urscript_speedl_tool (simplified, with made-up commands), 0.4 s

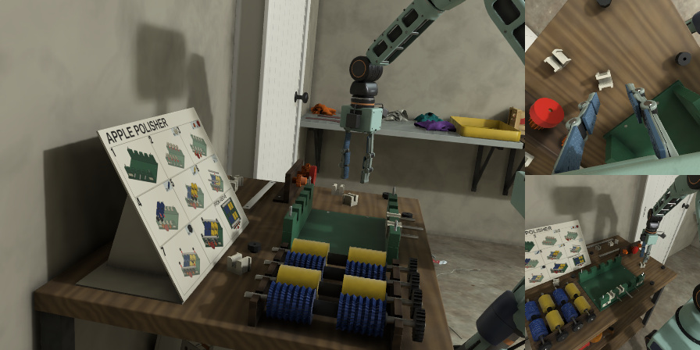R 276 304 1365, 1 100 0, 76 -1 -64, 50. Base. Camera 400, 2 23 97, 100 -7 0

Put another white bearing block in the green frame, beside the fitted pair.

speedl(in_tool([0.028, -0.026, 0.038, -0.01, -0.01, 0.04]), a=5)
rq_move(163)
set_base([0.000, 0.000, 0.000])
